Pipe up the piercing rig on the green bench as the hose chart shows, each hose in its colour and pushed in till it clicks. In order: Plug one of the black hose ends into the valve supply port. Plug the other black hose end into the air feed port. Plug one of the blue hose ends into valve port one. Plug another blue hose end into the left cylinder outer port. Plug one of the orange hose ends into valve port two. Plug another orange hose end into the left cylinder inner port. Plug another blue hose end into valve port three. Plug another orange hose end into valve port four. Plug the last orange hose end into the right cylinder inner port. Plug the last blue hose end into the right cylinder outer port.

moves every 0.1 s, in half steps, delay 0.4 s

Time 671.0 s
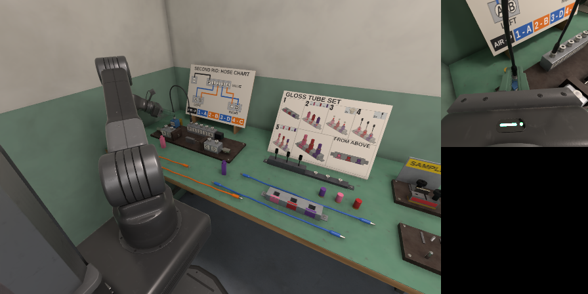C533 R429617525578548540546500411011e408537431

R502524498
R502526498
R502528498
R504528498
hold
R502522498
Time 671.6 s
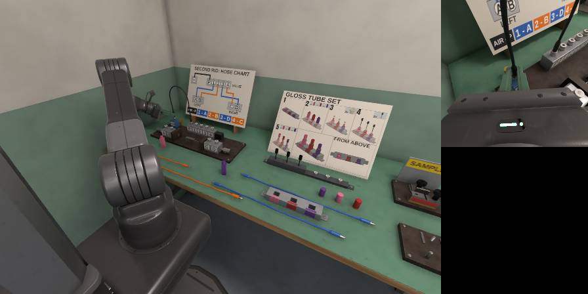C533 R429619525579547540546500411011e407539432

R502514498
R502506498
R502500498
R500496496
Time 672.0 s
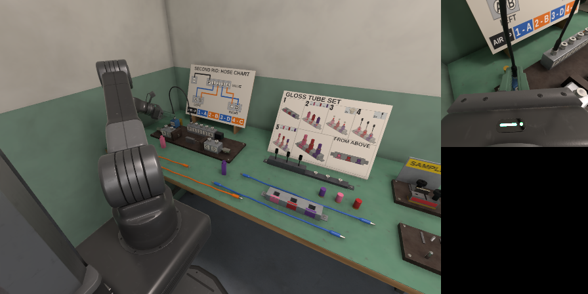C533 R429620525579546541546500411011e407540432

hold
R500496496
hold
hold
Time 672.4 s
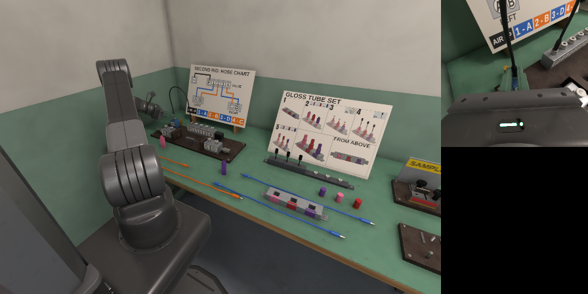C533 R429620525578548540546500411011e407539431

R500496496500500500512
hold
hold
hold
R496496496
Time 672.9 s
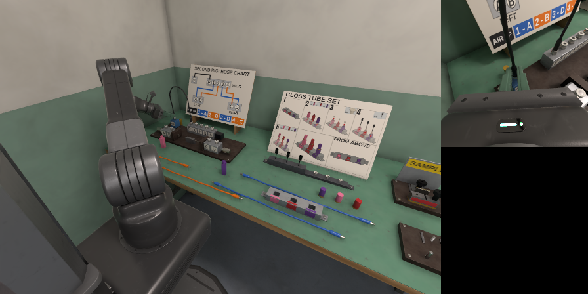C533 R429620525578548540546500411011e408538431

R487488491
R475476480
R464462462496498500500
R482460443484496497500
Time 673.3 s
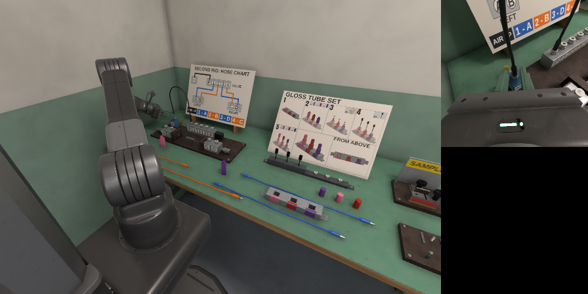C533 R429619525578548540546500411023e407538431

R525470422470492494500
R562480408459490490500
R576480399453488489500
R578482397451488491500
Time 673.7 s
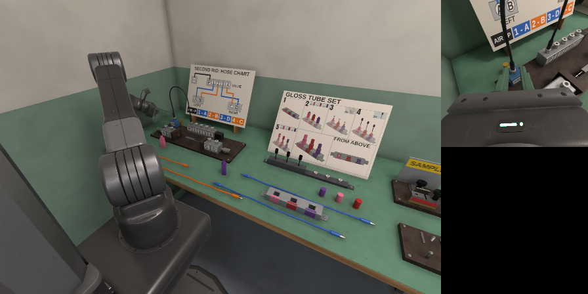C533 R423613517578550539547495412023e404530426

R578480397453488491500
R578482397453488491500
R580484397453488491500
R582488399455488493500
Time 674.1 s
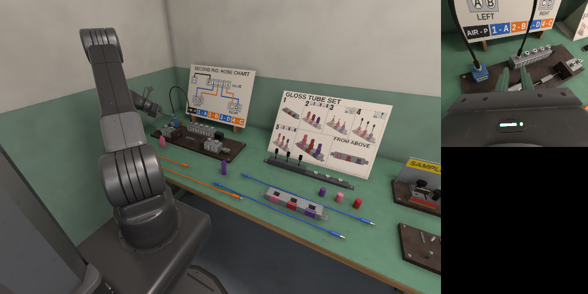C533 R436609500578554531553467422023e410516421

R584490401458488497500
R584492401460486498500
R584496403460486500500
R584500403462488502500
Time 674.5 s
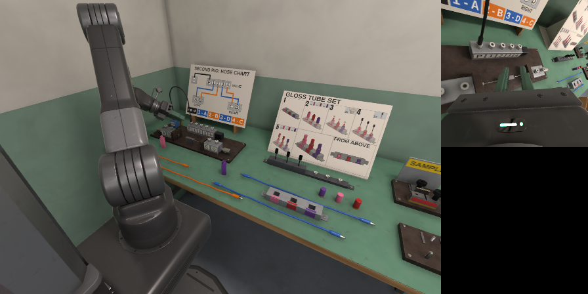C533 R455606475580557518557438446023e421499412

R586502405464488504500
R586504407466486506500
R586506407466486508500
R586506407466488508500
